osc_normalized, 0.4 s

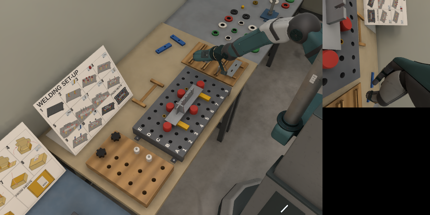R 90 700 969, 47 37 -80, -60 80 2, 9, tips 15 30 124, 15 64 126, 6 43 74. Base. Camera -825 59 2050, 42 42 -80, 71 -71 0

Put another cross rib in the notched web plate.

[-0.004, 0.000, 0.000, 0.000, 0.000, 0.000, 0.81, 0.000, 0.000, 0.000, 0.000, 0.000, 0.000, 0.000, 0.000, 0.000, -0.529, 0.054, -0.340]
